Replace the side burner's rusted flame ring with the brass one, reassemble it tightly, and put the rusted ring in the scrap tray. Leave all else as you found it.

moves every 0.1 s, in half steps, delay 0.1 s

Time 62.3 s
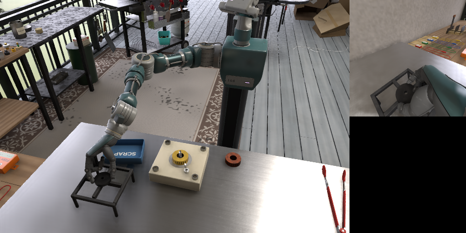C537 R437665387517575436404499473029t515516625i515577626m507544572r490540565l479540558e457627510

Rt501518497i502481497m500500497r500500497
Rm500500497r500500497l501500498
Rm500500497l500500498
Rm500500497r500500497l500500498
hold
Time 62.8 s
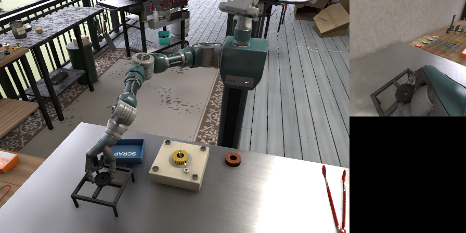C537 R437665387517575436404499473028t515516624i515576626m507544567r490540560l479540554e457627510

R500500503m500500497r500501497l500501498
R511488508
R527474514
R555462526498500499500t502519497m500501498r500501499l500501498e497464515
R579458538
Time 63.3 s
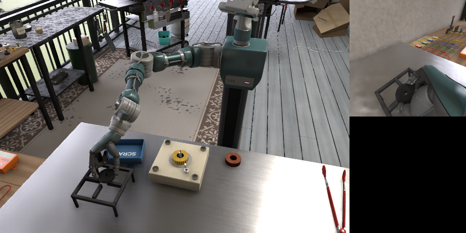C537 R444660390517575436404499473029t514516624i515576626m507544564r490541557l478541552e455624514

R596462545
R605468546r500501499
R611478548501502498500e509468494
R613486552e514470483
R613494552e518476474
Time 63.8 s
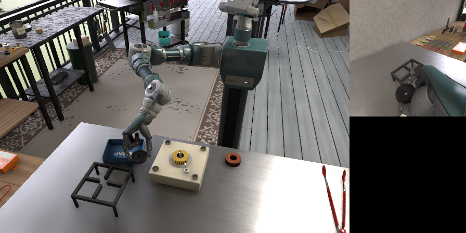C537 R470652402517575436403499474029t515516624i515576626m507545563r490542556l478541551e453619520

R611502550500500500500e523478463
R603514545e529476455
R587524539
R561528528
R536524518
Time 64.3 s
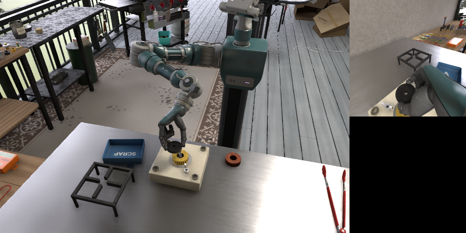C537 R497655414516575435403499474029t515516624i515576626m507545563r490542556l478541551e455616517

R516516509
hold
hold
hold
R497506500503500500500
R497512500t503518497i501482496r499501500
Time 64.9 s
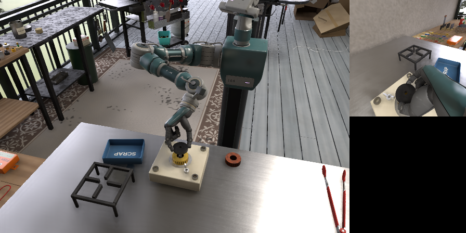C537 R501658415516575436403499474029t515516624i515576626m507545563r490542556l478541551e456617514

R497516500502500501500
R496518502
R496520502
R498522503
R498520503
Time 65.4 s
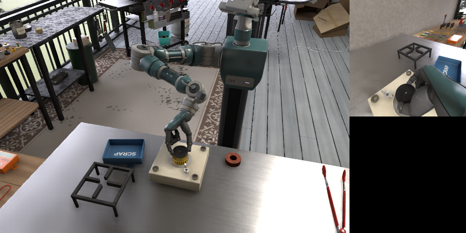C537 R501663415516576437403499474029t516516624i514575626m507545563r489543556l478541551e456619514

R496518502
hold
hold
R498502503t500518497
hold
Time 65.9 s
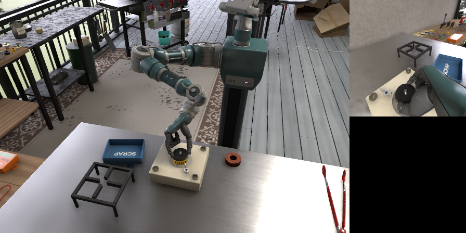C537 R500665415516576437403499474029t516516624i514575625m507545563r489543556l478541551e456620513

Rt500514498i502487498
Rt501505500i501496500
R497500500t501500500i500501500
Rt501499500
Rt501498500i500502500
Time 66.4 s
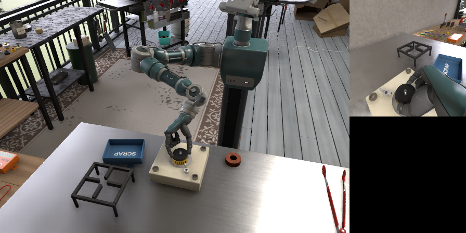C537 R500665415516576437403499474032t516514625i514577626m507545563r489543556l478541551e456620513

Ri500502500
R499498502t500495500i500506500m500500502r500499501l500499501
R500486500504502501500m500499506r500500503e526474467
R501472496512502504500t499504500i501495500m500499511r501498510l501498509e533462460
R505468479527502507500t499512500i501489500e552454439
R509474462542502510500t500512500i501488500e577452414
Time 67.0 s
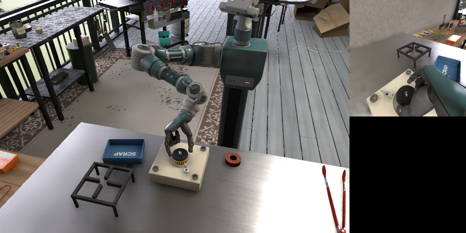C537 R501661414514580442403499475033t515513625i515579626m507543571r490541563l478539556e460615509

R514486451549500510500t500510500e597456399
R515498450551502511500t500503500i500496500
R515514454550502513500
R513524460546502510500t500504499i500494499r500500499l500500499
R508526471538502509500t500502500i500499500l501500500
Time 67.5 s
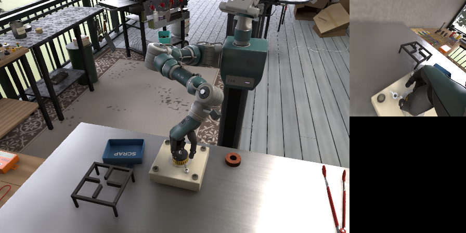C537 R504660403504598479403499476018t515523625i515569626m507544574r491541566l479539560e477610492

R503522485527500507500l501500500
R499512494512500504500l500500501
hold
R495502504500500500500
R498502503500500500500r500500501
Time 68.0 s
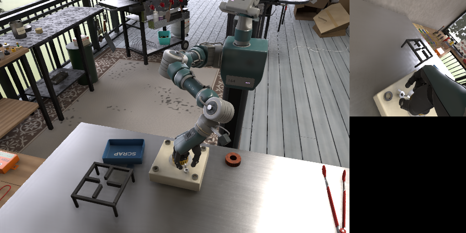C537 R506664399499600500403499477016t515525625i515568626m507544574r491541566l479539560e490613483

R498502503l500500499
R498504503
R498512503
R498520503
R498524503
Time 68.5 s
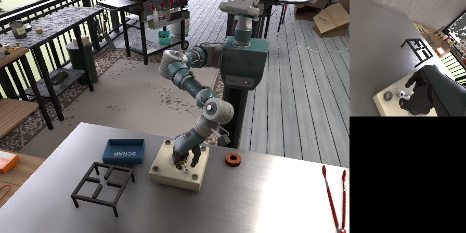C537 R506665399499600501403499477016t515525625i515568626m507544574r491541566l479539559e489613482

R499522504
R499514504
R498506503
hold
Rt500506500i500494500
hold
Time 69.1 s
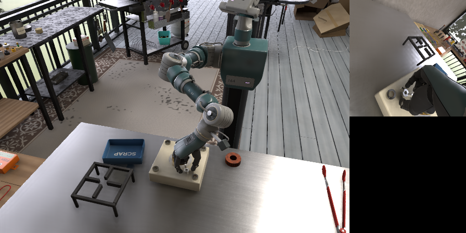C537 R506669399499600500403499477016t515525625i515568626m507544574r491541566l479539559e489615482

Rt499506500i500493500
Rt500503499i501495499r500500499
Rt500508498i501491498m500500498r499500497l500500498
Rm500500497
Rt500505499i500495499m500500497r500500497l501500497
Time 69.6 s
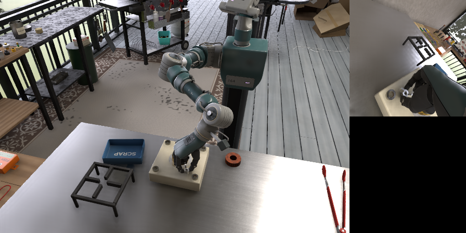C537 R506669399499600500403499477006t515532624i516561626m507544574r490541565l479539559e489615482

Rm500500497r500500497
Rm500500497l500501498
Rt501504499i501496499r500501498
Rt501503499i501497499r500501500
R498498503t500502499i500498499m500500501r500500501l501500501
R498492503r500500502
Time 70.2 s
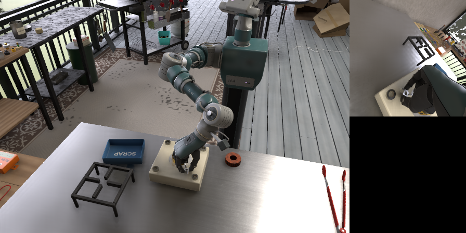C537 R506669399499600501403499477006t515532624i516561626m507544569r490541561l478540555e489615482

R494474513t500503499m500500502l501499502
R489454529497498500500t501505499i501495499l500500501e508464506
R484444547497496500500m500500499r500500499l500500499
R478446563500496500500r500500498
R477468562501496498500
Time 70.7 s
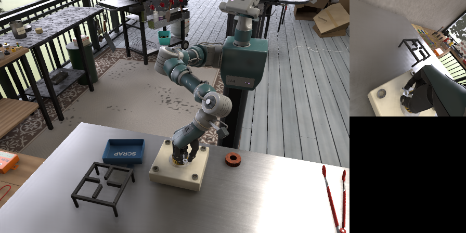C537 R504659406499600499403499475005t515532624i516560626m507544570r490541562l479540556e481608490

R482496543
R490512525
hold
hold
hold
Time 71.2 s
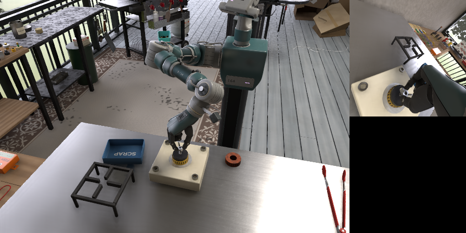C537 R501658414499600500403499474005t515532624i516560626m507544569r490541561l479540555e476607494

R496506502503500502500
R497510500505500503500
R499512502
R499512502
R498514503
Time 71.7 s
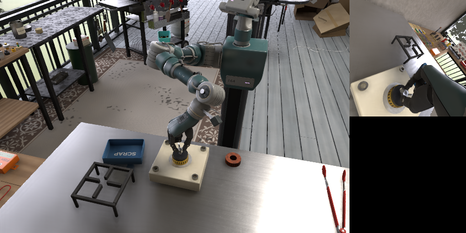C537 R501659414498600502403498474005t515532624i516560626m507544569r490541561l479540555e477608493

R498514503
R498508503499500502500
hold
hold
Rt500502499i500498499
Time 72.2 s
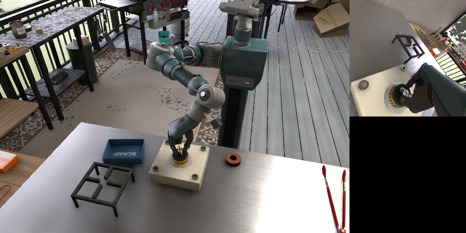C537 R501661414497600502404498474006t516531624i516561626m507544569r490541561l479540555e477609493

R498502503t500499500i500499500
Ri500501500
R498498503t500498500i500502500
R498490503t500498500i500502500
R498480503500498500500t500497500i500503500
R502478504500492500500t500492500i500509500m500500502r500500502l500500502e526480487
R507482507500486500500t499487500i499513499e523476492
R512490511500474497500t499483500i499516499m499500502r500500502l500499502
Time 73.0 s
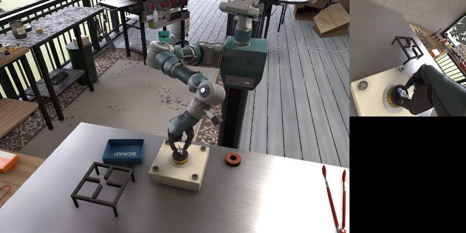C537 R501657414497600502405498470016t516525624i516568626m507544570r490541562l479540556e476606494

R515496513500462497500t500486500i500514500m499500503r500500502l500500502
R517498514498458499500t500492500i500508500r500500502
R517498514498458499500m500500502l500500502
R519500515500458497500r500499501
R518500513500460497500
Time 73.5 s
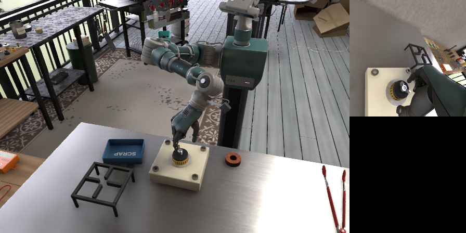C537 R506656417498600501421499439040t515509624i515584625m506544574r490541565l478539559e469606501

R516502511500460497500r500500501e503494500
R512506511500464497500e504494498
R508512510500476500500
R505520506500490500500
R502524504
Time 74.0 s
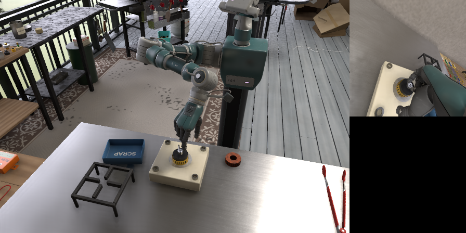C537 R510657419499600500443499418040t515509624i515584625m506544574r490540566l478539560e465608505

R499522504
R498514503
hold
hold
hold
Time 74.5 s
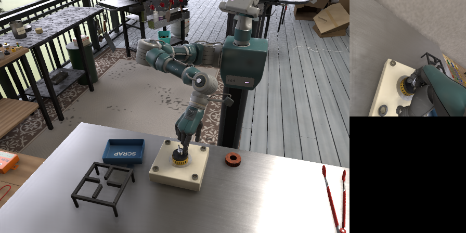C537 R511661420499600500443500418040t515509624i515584625m506544574r490540566l478539560e464609505

R484500491500496500500
R470498484500492500500
R462500491500490500500
R459500503500490500500
R461500517500492500500i499503500
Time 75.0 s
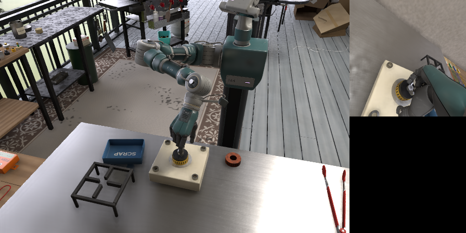C537 R504660417499600501449500414039t515509624i516582625m506544574r490540566l478539560e462611508

R469502527498492499500i499504500
R482502536498492499500
R494502540500492500500e501488506
R510500534500492500500i499499500e509484494
R522500528500492500500i499497500e516480484
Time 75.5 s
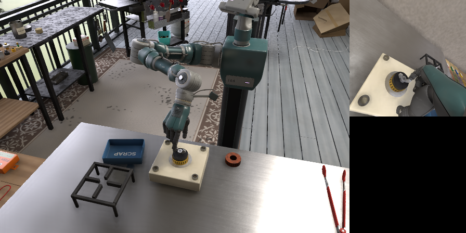C537 R501660425499600500455499411042t515509624i515589625m506544574r490540566l478539560e457613516

R529502515501490498500i499495500e523482470
R530502502501490498500i500493501e529486459
R529502486500490500500i501492501
R525502474500488500500i503493501
R508502467500490500500
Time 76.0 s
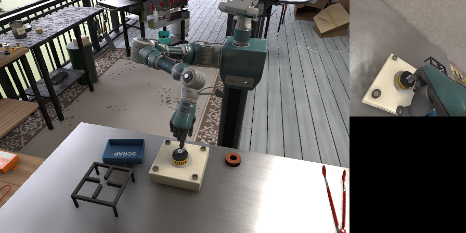C537 R508660424499600500463500407038t515509624i513581626m506544574r490540566l478539560e458612514

R491502467500490500500i503500500
R474504475500490500500i502503500
R465502483498490499500i501505500
R461502497498490499500i500507500
R460502511500492500500i499507499
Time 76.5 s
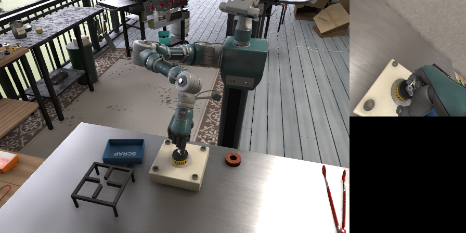C537 R503661418499600500472500404038t515509624i517580626m506544574r490540566l478539560e457614514

R466502525500492500500i498507499
R474502533500492500500
R488502538500492500500i498501500
R504502537500492500500i498498500e504482501
R518502530501492498500i498496500e511480488
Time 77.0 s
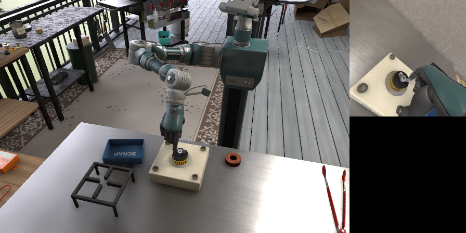C537 R499661426499600500480499402043t515509624i515591625m506544574r490540566l478539560e453616522

R528502519501490498500i499494500
R531502504500490500500i501492501
R531502490500490500500i503492501
R528502478501490498500i503493501
R513502470501490498500
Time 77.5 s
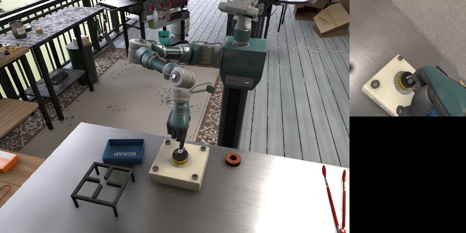C537 R504661426499600500487500401039t515509624i513582625m506544574r490540566l478539560e453615521

R496502468500488500500i502501500
R480504469500490500500i501504500
R468504480500492500500i501506500
R462502491498490499500i500507500
R459500506498490499500i499507500
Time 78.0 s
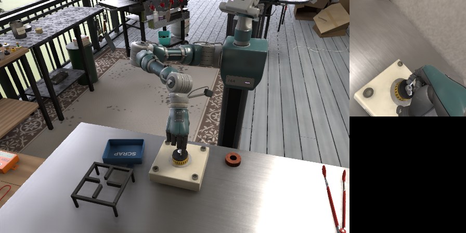C537 R502661419499600500496500400038t515509624i517580625m506544574r490540566l478539560e455616516

R460500519500492500500
R472502529500492500500i498503500
R485502536500492500500e498488510
R499502536500492500500i498498500
R513502534500492500500i499495500
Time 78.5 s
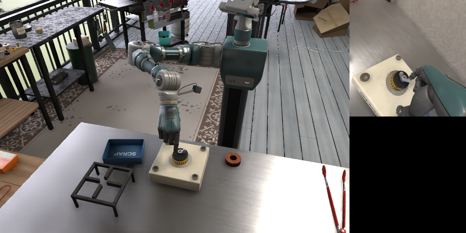C537 R496661425499600500505500400043t515509624i515591625m506544574r490540566l478539560e451618525

R524502522500490500500i500493500
R529502511500490500500i501492500
R534502497501490498500i502492501
R531502483501490498500i502495501
R518502471500490500500i503498500
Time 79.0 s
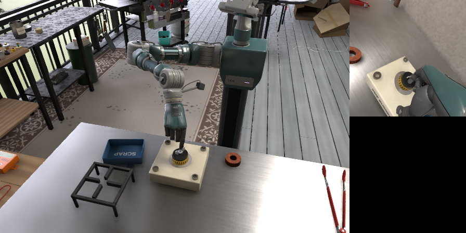C537 R503661426499600500513500401038t515509624i514580625m506544574r490540566l478539560e451618523

R501504467500490500500i502502500
R485502470500490500500i501504500
R474502477500490500500i500506500
R479502488i500507500
Ri499507500
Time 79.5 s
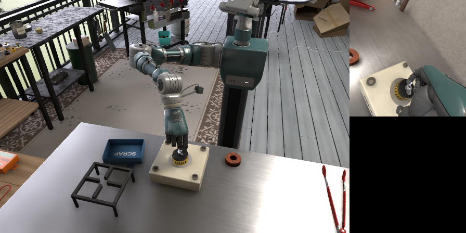C537 R501661419499600500522500402037t515509624i517580625m506544574r490540566l478539560e453620519

Ri498508500
hold
Ri498505500
hold
hold
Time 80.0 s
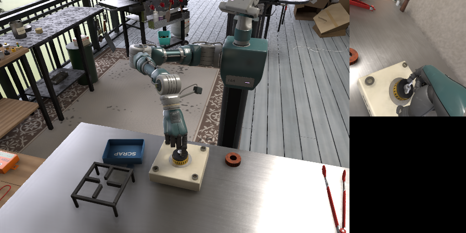C537 R501661419499600500522500402041t515509624i516586626m506544574r490540566l478539560e453620519

Ri498502499
hold
Ri498501499
hold
Ri499500500
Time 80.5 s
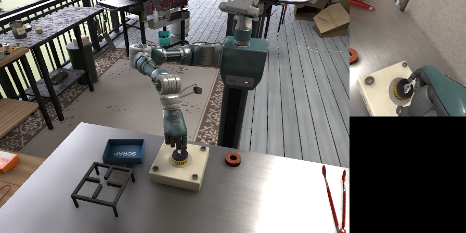C537 R501661419499600500522500402041t515509624i515586625m506544574r490540566l478539560e453620519

hold
R497500500500496500500t500505500i500494500
R498500496501488498500
R499502494501482498500i500494500
R499502494500480500500t500503500i500495500
R499502494498480499500t500503500i500495500e515490474
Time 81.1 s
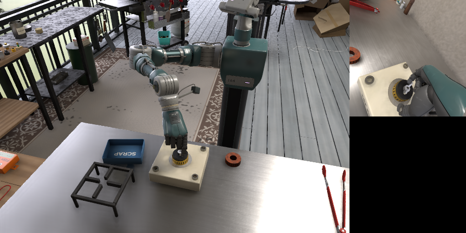C537 R500661418499600501529501404034t515513624i515581625m506544574r490540566l478539560e454621518

R497502493498480499500t500503500i500495500
R496502495500480500500t500504500i500495500
R498502496500480500500t500504500i500495500
R498502496500480500500t500504500i500496500
R498502496500480500500t500504500i500496500
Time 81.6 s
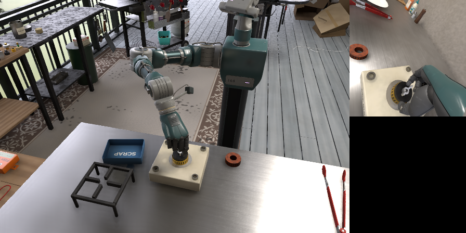C537 R500661416499600500548500413024t515519624i515573625m506544574r490540566l478539560e455623515

R498502496500480500500t500504500i500496500
R498502499500480500500t500504500i500496500
R498500499501480498500t500504500i500496500
R498502499501482498500t500504500i500496500
R498502499500486500500t500504500i500496500
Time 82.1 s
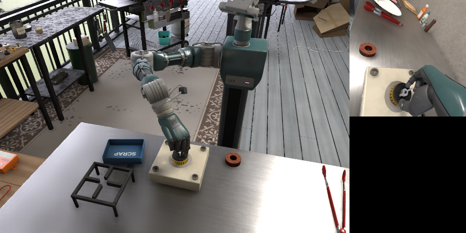C537 R500661415499600500563501422017t515524624i515568625m506544574r490540566l478539560e456625512

Rt500501500i500499500
R499502502500498500500t501508498i501492498m500500499r500500499l501500499
Rt500502500i500499500m500500501r499500500l501500500
Rt500504499i500496499m500499500r500500499l500500499
R498502503498512499500t500509498i501491498m500500497r500500497l500500498
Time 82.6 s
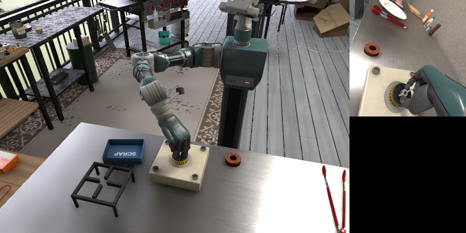C537 R501662414499600500568501426007t516530624i516562625m506544574r490540566l479539559e457626510

R499502504498534499500t499499501i499502501m500500501r500500501l500500501
R499502504500550500500i499504501m500500501r500500501l500500501e504468501
R500502503500554500500t500496501i499504501m500500502
R502502501498554499500t501498500
R499502502498554499500t502498500e516458487
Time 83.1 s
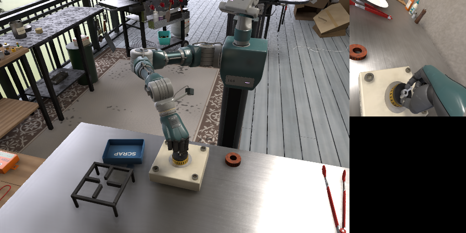C537 R501662414499600500536500407010t513529625i515564626m506543574r490540566l478539560e455621515

R499502502500554500500t503499500
R499500502500556500500t504500500
R499500502501556498500i500500499
R497500500501556498500
R497500500500556500500t505501500
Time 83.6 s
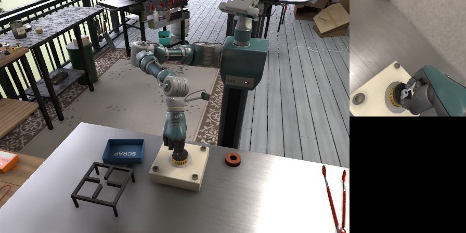C537 R501662414500600500486500401011t513528624i515565625m506543574r490540566l478539560e458614513

R499500502500556500500t504501500
R499500502500554500500t503506499i500495499m500500499r500500499l501500499e547468447
R497500500500554500500t503511498i501490498m500500497r500500497l501500497
R499500502500556500500t504515496i502487496
R498500503500556500500t504513497i501488497m500500497r500500497l501500497
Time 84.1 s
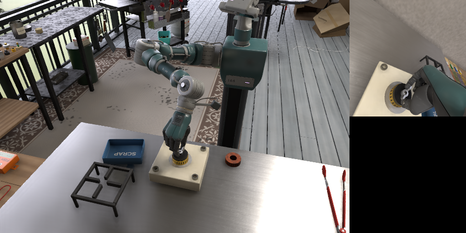C537 R501662414500600500439500420009t511529624i516563625m506543572r490540564l479539558e465610505

R496500502500556500500t505510498i500491498m500500497r500500497e561478440
R496500502500556500500t506507499i500495499m500500497l500500498
R498502503500556500500t507506499i500496499m500500497r500500497l500500498
R498502503501556498500t507504500i499498499m500500497r500501498l500501498
R498502503503548500500t508503500i499499499l500501499
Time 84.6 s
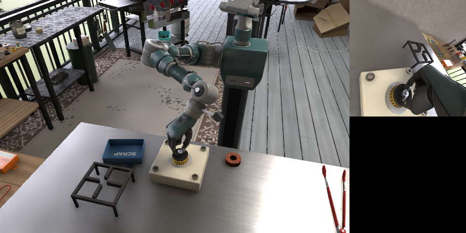C537 R501662414500600499408499461007t507530623i517562625m506544568r490540560l479539554e474608495

R498502503502534501500t509502500m500500501r499501501l500501501e556492458
R497502505500524500500i498500500m500500502r499500502l500500502
R497500505501520498500m500500503r500500503l500499502
R498500506503520500500t510505500i499498499
R498500506500520500500t510505500r500501500
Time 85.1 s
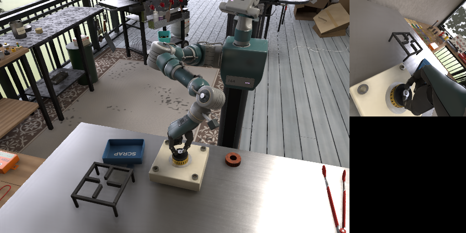C537 R501662413500600500401500486009t505529623i517562625m506543569r490541562l478540556e479608491

R498502506500520500500t510504500
R498500506501520498500t510507500i498496499m500500499e546492469
R498500506501522498500t511510499i499493498m500500497r500500498l501501498e549484471
R498500506500522500500t511511499i499492498r500500497
R498500506500520500500t512510499i499493498m500500497l501501498e549490471
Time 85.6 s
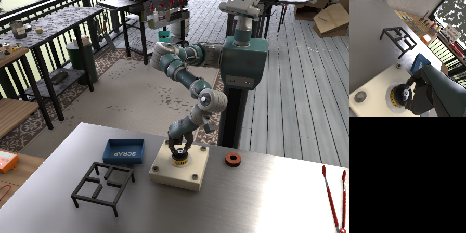C537 R501662413500600499400500503008t504530623i518562625m506544568r490541560l479540555e483607489

R498500506501520498500t512507500i498494499m500500497r500501497l500501498
R498500506501518498500t512506500i498496499m500501498e547492474
Rt512504500i498498499m500501500r500501500
R499500504500500500500t513504500m500500502r500499502l500499502
Rm500500503r500499503
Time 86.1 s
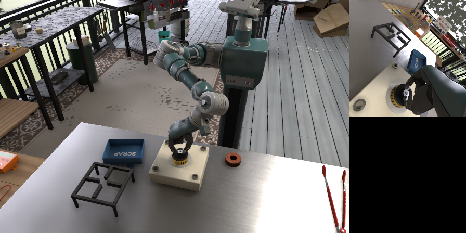C537 R501662413499600499401500514009t503529623i518562625m506544565r490542558l478541552e486605488

R498500506m500499503l500499502
hold
hold
R498500506500498500500m500500501r500500501l501500501
R498500506500476500500t512507500i498496499m500501500r499500500l501500500
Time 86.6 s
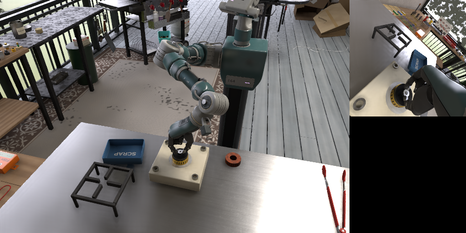C537 R501662413499600499401499511008t503529623i518562625m506543568r490541561l478540555e485605488

R498500506501452498500i499495499m500501499r500500499
R497500505500438497500t510501501i498500500m500500501r500500501l500500501
R496498502500434497500t508491501i498510500m500500502r500499503
R497492500500442500500t505485501i498516501r500499505l500499504
R499486502500452500500t503485500i499516500m500500502r500499503l500499504e498484510
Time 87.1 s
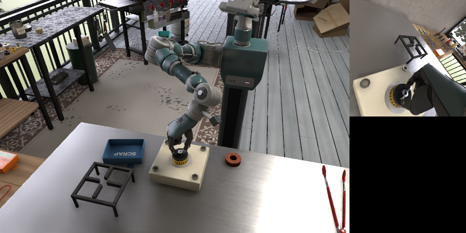C537 R500661414500600500408500460020t514523625i515571625m506544570r490540564l478539557e474604497

R500476503498466499500i500508500m500500502r500500502
R498468503498478499500t500497500m500500504r500500501
R498468503500486500500
R498472503500490500500
R499482502
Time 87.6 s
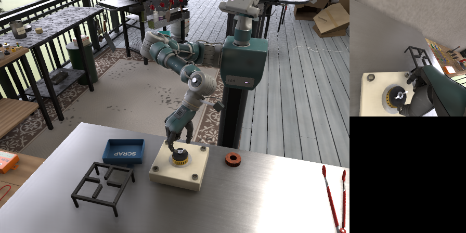C537 R501654414500600500418500442032t515514625i515579625m506544574r490540566l478539560e471601502

hold
hold
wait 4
R497502505
hold
hold
